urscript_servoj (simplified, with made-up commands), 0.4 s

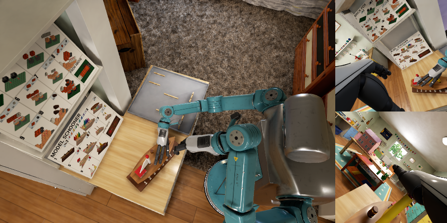R joints 56 15 -33 61 92 -69 -69, 582 -41 162, 9 45 -89, 12 88 46, 27, tips 56 104 74, 26 139 102, 4 153 102. L joints 127 18 -62 89 82 -115 68, 446 71 571, 0 0 -100, -100 0 0, 96, tips 15 12 123, 21 -106 124, 4 -106 125. Torso joints 303. Base. Camera 522 294 1273, 4 -47 -88, -100 -7 0
right: servoj([0.9768, 0.2621, -0.5768, 1.0724, 1.6004, -1.2059, -1.2044])
right: rq_move(183)
right: set_thumb([0.056, 0.104, 0.074])
right: set_index([0.026, 0.139, 0.102])
right: set_middle([0.004, 0.153, 0.102])
left: servoj([2.2203, 0.3138, -1.0873, 1.5536, 1.4347, -2.0107, 1.1820])
left: rq_move(0)
left: set_thumb([0.015, 0.012, 0.123])
left: set_index([0.021, -0.106, 0.124])
left: set_middle([0.004, -0.106, 0.125])
set_torso([0.303])
set_base([0.000, 0.000, 0.0000])

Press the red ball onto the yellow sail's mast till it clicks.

right: servoj([0.9629, 0.2421, -0.5677, 0.9992, 1.6212, -1.2120, -1.2765])
right: rq_move(179)
right: set_thumb([0.055, 0.104, 0.075])
right: set_index([0.026, 0.144, 0.097])
left: servoj([2.2223, 0.3093, -1.0898, 1.5388, 1.4310, -2.0082, 1.1718])
set_torso([0.302])
